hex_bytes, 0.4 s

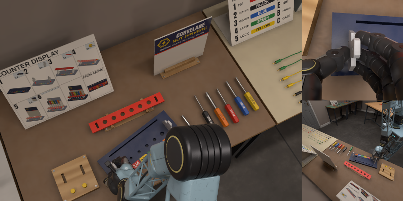R -119 1411 296, -26 84 48, 79 -11 60, 2, tips 0 -14 175, 30 12 177, 0 11 177, -30 10 177. Base. Camera 2275, 1 92 39, 100 -1 0

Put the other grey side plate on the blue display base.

8047FC8037FD8127FFFA58006E488480089783A80089B83C80088F832800800800
